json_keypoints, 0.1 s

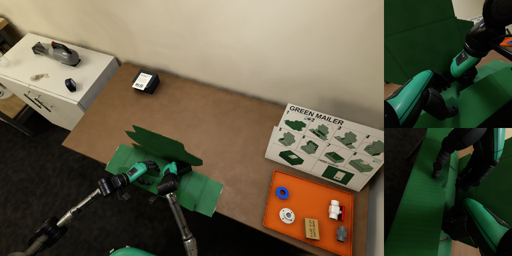R 625 -129 19, 24 -37 -90, 60 79 -16, 0, tips 12 37 124, 20 52 124, 4 50 125, -12 49 121, -28 51 109. L 585 -30 57, 18 -44 -88, -92 24 -31, 47, tips 16 -13 125, 21 -75 125, 4 -75 125, -12 -76 122, -27 -78 109. Base. Camera 385 -350 1027, 44 20 -87, 30 -95 -7
{"right": {"points": [596.0, -84.9, 126.6, 618.9, -137.0, 20.4, 630.8, -121.3, 17.2], "thumb": [12.1, 36.7, 123.9], "index": [19.6, 52.0, 123.7], "middle": [4.3, 49.9, 125.2], "ring": [-12.3, 48.8, 121.3], "little": [-27.8, 51.2, 109.2]}, "left": {"points": [563.7, 23.5, 162.8, 554.0, -21.5, 47.0, 616.0, -38.1, 67.9], "thumb": [16.1, -12.6, 124.5], "index": [20.8, -75.1, 125.4], "middle": [3.9, -74.9, 125.0], "ring": [-12.3, -75.9, 121.6], "little": [-27.4, -77.8, 109.3]}, "base": [0.0, 0.0, 0.000]}

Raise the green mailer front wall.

{"right": {"points": [596.1, -87.2, 110.2, 616.1, -140.4, 4.0, 627.9, -124.7, 0.3], "thumb": [16.0, 49.2, 119.9], "index": [20.0, 48.5, 122.8], "middle": [4.5, 47.0, 123.7], "ring": [-12.3, 48.6, 121.2], "little": [-27.8, 51.0, 109.1]}, "left": {"points": [572.1, 21.6, 147.6, 568.6, -21.6, 32.6, 617.8, -33.9, 47.9], "thumb": [13.1, -27.6, 123.5], "index": [20.8, -75.5, 125.4], "middle": [3.8, -74.6, 125.0], "little": [-27.3, -77.7, 109.3]}, "base": [-0.1, 0.0, 0.000]}
